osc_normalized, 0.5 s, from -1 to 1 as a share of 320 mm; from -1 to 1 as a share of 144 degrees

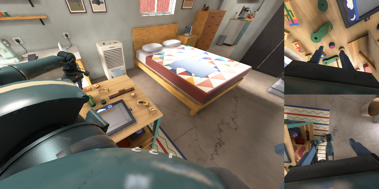R 356 -216 319, 0 0 -100, 0 -100 0, 110. L 181 673 155, -18 4 -98, -86 -49 14, 54. Base. Head 39 44. Camera 92 52 565, 56 46 -69, 64 -77 0

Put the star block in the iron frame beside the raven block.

[0.000, 0.000, 0.000, 0.000, 0.000, 0.000, -1.00, 0.000, 0.000, 0.000, 0.000, 0.000, 0.000, 0.03, -0.195, 0.100, -0.023, 0.000, 0.000]
